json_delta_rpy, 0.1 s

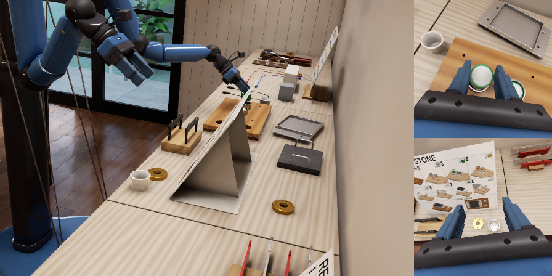R 497 -313 322, 76 6 -64, 7 -100 0, 70. L 664 470 111, 76 11 -64, 14 -99 0, 44. Base. Camera 905 -1293 603, -20 90 -38, 96 26 10

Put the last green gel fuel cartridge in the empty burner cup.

{"left": {"position": {"x": 0.2, "y": 0.5, "z": -2.1}, "grip": 0.36}}
